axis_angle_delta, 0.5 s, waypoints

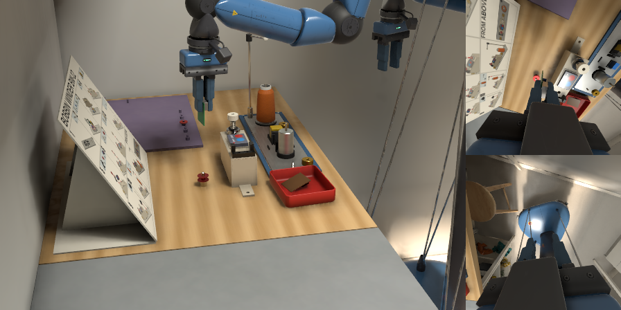R 243 -41 952, 0 0 -100, -8 -100 0, 36. L 241 595 988, 1 5 -100, -32 -95 -5, 12. Base. Camera -884 1394 1480, 72 -56 -41, -62 -78 -3

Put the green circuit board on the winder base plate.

right position: -0.1 0.3 0.0; rotation: -0.83 0.54 -0.16 0.1
left position: 0.0 0.3 -0.2; rotation: -0.75 0.66 0.08 0.3; gripper: 0.9
base: -1.1 8.1 11.2
